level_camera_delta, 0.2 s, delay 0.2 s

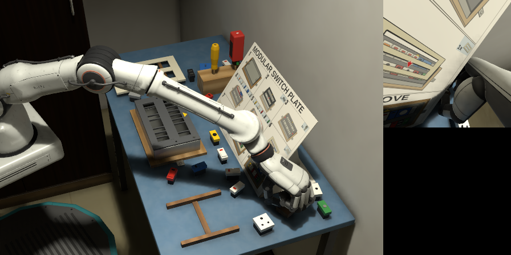R 266 1138 900, -2 97 -23, 95 -5 -30, 9, tips 24 45 154, 25 89 156, 9 62 106, -14 57 94, -30 55 85. Base. Camera 1155, 0 67 74, 100 1 0

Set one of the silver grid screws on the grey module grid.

R500501500500500500491t500505500i501492500m500500500r500500500l500500500
